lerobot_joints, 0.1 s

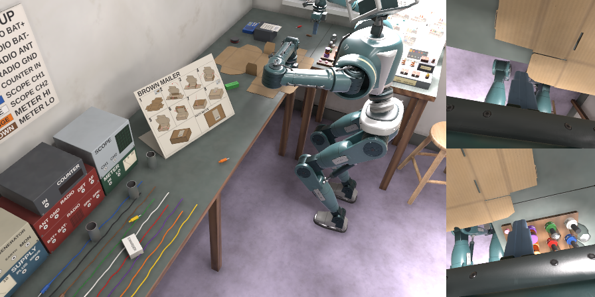R joints 69 78 -50 118 96 -109 40, 360 -364 150, 0 0 -100, 0 -100 0, 0. L joints 94 31 -93 119 93 -87 88, 358 72 72, 0 -1 -100, 0 -100 1, 0. Torso joints 277. Base. Camera -77 1563 1083, 34 -64 -69, -89 -46 0
{"right_j1.pos": 69.5, "right_j2.pos": 77.9, "right_j3.pos": -50.1, "right_j4.pos": 118.2, "right_j5.pos": 95.6, "right_j6.pos": -109.3, "right_j7.pos": 39.6, "right_grip.pos": 0, "left_j1.pos": 94.4, "left_j2.pos": 31.1, "left_j3.pos": -93.1, "left_j4.pos": 118.9, "left_j5.pos": 92.7, "left_j6.pos": -87.1, "left_j7.pos": 87.9, "left_grip.pos": 0, "t1.pos": 276.9, "forward.pos": 0.0, "left.pos": 0.0, "turn_left.pos": 0.0}

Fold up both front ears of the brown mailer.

{"right_j1.pos": 67.4, "right_j2.pos": 78.6, "right_j3.pos": -51.0, "right_j4.pos": 118.7, "right_j5.pos": 94.1, "right_j6.pos": -106.7, "right_j7.pos": 39.2, "right_grip.pos": 0, "left_j1.pos": 93.7, "left_j2.pos": 30.8, "left_j3.pos": -93.6, "left_j4.pos": 118.6, "left_j5.pos": 91.8, "left_j6.pos": -86.6, "left_j7.pos": 88.0, "left_grip.pos": 0, "t1.pos": 276.7, "forward.pos": 0.1, "left.pos": 0.0, "turn_left.pos": 0.0}
